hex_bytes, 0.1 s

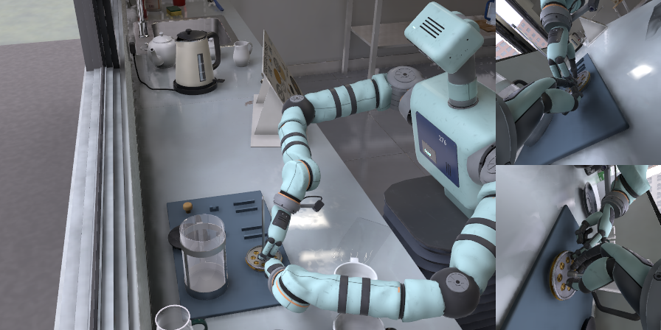R 23 851 994, -44 89 11, -22 1 -98, 15, tips 12 24 104, 20 51 105, 5 54 105. L 42 879 912, -7 94 33, 37 33 -87, 0, tips 28 -66 79, 24 -92 102, 5 -34 54. Base. Camera 889, -1 52 85, 100 2 0

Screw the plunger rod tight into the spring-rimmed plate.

8037FB8026FB7FA5FECF480680F8007FF7E58008007EB800800800800800800800FFF800800800800800800800800800800800800
